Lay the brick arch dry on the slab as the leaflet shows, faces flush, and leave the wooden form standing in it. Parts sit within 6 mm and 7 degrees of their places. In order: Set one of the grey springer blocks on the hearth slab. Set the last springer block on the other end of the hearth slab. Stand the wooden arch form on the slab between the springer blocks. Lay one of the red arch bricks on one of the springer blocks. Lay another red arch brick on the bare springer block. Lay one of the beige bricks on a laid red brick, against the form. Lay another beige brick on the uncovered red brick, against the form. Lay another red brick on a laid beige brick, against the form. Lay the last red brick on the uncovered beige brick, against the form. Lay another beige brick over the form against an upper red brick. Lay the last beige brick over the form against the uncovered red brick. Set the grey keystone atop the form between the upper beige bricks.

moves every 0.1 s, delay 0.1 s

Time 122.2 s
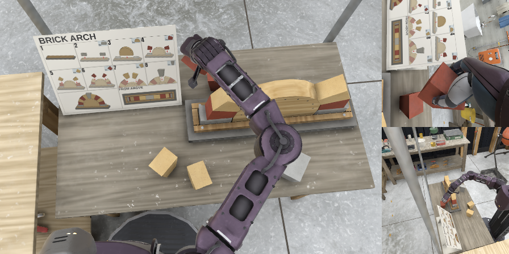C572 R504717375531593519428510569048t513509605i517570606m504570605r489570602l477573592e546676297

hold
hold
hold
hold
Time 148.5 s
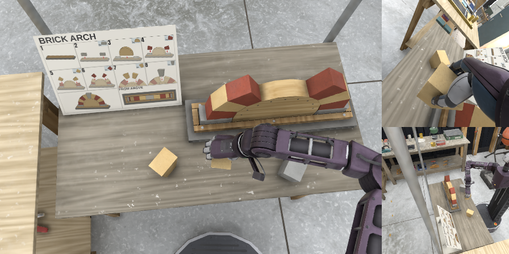C572 R523731307508599508401507512048t514508605i518569605m504569605r490569602l477574592e604681281

R525469513504520498500e518478489
R526469514504520497500e516478489
R526471514503520497500e514479489
R526471514504520497500
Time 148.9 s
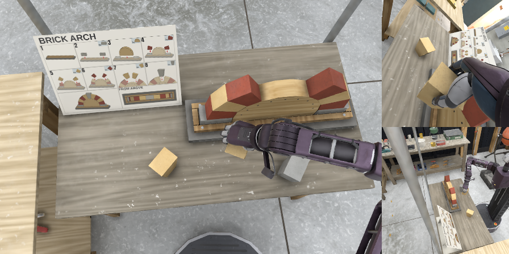C572 R534720313513599510409508539048t513508605i518569605m504569605r490569602l477575592e611671277

R526473514504520497500
R525474515504520497500
R524476516504520498500
R523477519504520498500
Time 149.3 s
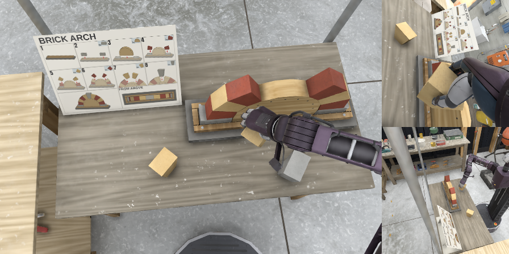C572 R544711318519598510421509561048t513508605i518569605m504569605r490569602l477575592e616665273

R522479521504520497500
R519481525504520497500
R515484528504520497500e488484503
R508489532504520497500e480481507
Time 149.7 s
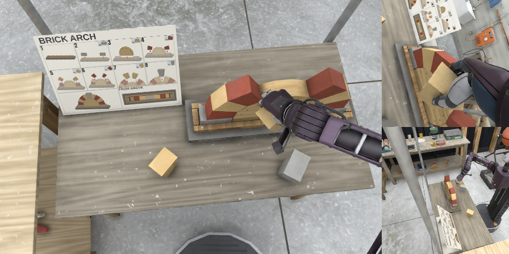C572 R553703327524597509441507581048t513508605i518569605m504569605r490569602l477575592e616661272

R503494534504520497500e474485511
R498499534504520497500e468489514
R496502533504519497500e465491514
R494503529504517497500e466495513
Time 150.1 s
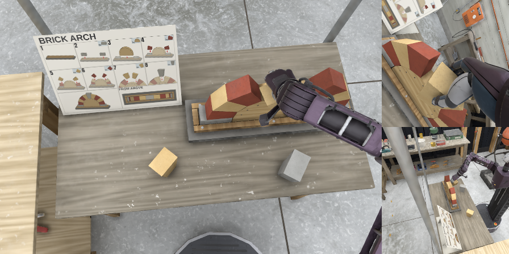C572 R556702342530595505470504595048t513508605i518569605m504569605r490569602l477575592e606655276

R494503524504515497500e468497511
R494505519503511498500e472498509
R494505513502507499500e479499506
R496503507e488501504
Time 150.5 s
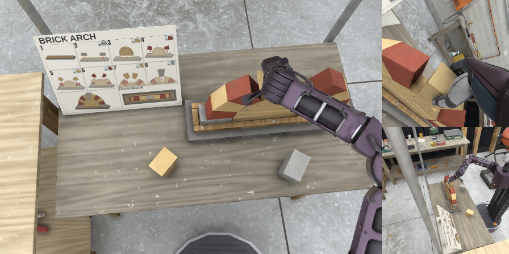C572 R555704351533594503487502599048t513508605i518569605m504569605r490569602l477575592e594653280

R497500501501501499500e495501502
Re499500500
R498498498
hold
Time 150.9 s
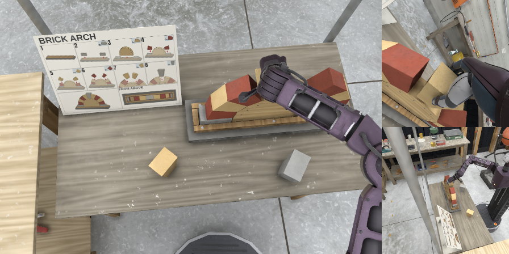C572 R554705353534594503490501599048t513508605i518569605m504569605r490569602l477575592e591654281

hold
hold
R498497498
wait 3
R497502498
R495506498500499499500
R493509499l501499500
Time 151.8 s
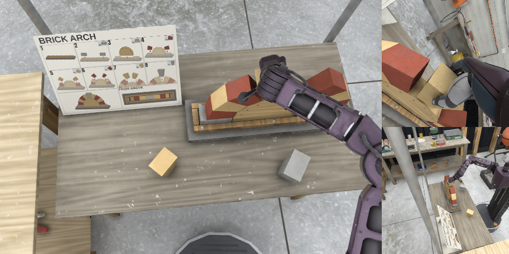C572 R554705353534594503490500599048t513508605i518569605m504569605r490569602l477575592e591654282

R493509499
R494508498500499500500
R496505498
R497502498t502544484l500498500
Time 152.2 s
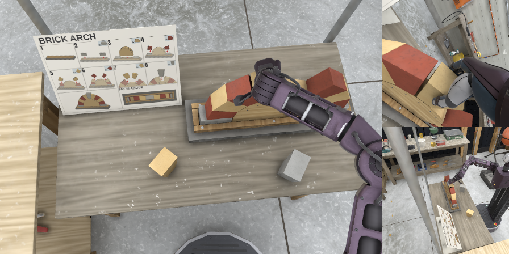C572 R552709353534594503489501599048t513508605i518569605m504569605r490569602l478574592e589656283

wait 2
R499498499r501494500l499498501
hold
R499500499t500524496i499487498m500493499r500497500l500499500
Rt499500500i500499500m500499500r499500500l501500499
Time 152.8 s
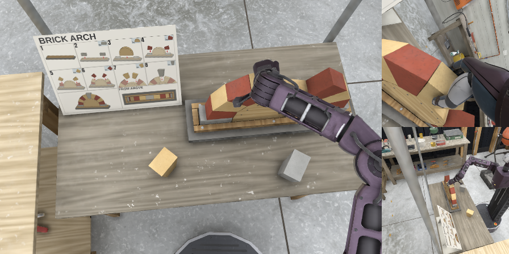C572 R551711353534594503488501599048t513508604i518569605m504569605r490569602l478572592e589657283

Rt500498500i500502500m500502500r500502500l501503499
Rt500496500i500504500m500504500r500504500l501503500
Rt500490499i500510500m500511500r500511500l500506499
Rt500490499i500512500m500512500l499506498
